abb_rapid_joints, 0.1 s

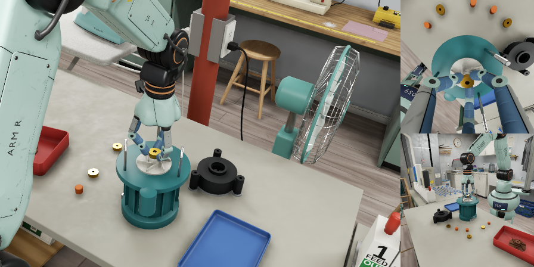R joints 23 14 107 5 50 61, 409 -171 179, 1 0 -100, 6 -100 0, 20, tips 0 -18 146, 17 4 146, -13 13 146. Torso joints 248. Base. Camera -286 -227 733, 82 -4 -58, 4 -99 13
MoveAbsJ [22.6,14.5,106.7,4.7,50.0,61.1], vmax, fine, tool0;
g_MoveTo 20.2;
Set_thumb [0.0,-17.7,145.9];
Set_index [17.3,4.1,146.2];
Set_middle [-13.5,13.2,146.4];
Set_torso [248.5];
Set_base [0.0,0.0,0.0];

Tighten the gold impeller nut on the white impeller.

MoveAbsJ [22.5,14.4,106.9,4.5,49.9,89.8], vmax, fine, tool0;
g_MoveTo 5.2;
Set_thumb [0.0,-10.6,142.9];
Set_index [1.3,8.1,141.1];
Set_middle [-6.5,-2.8,140.4];
Set_base [-0.2,-0.1,0.0];
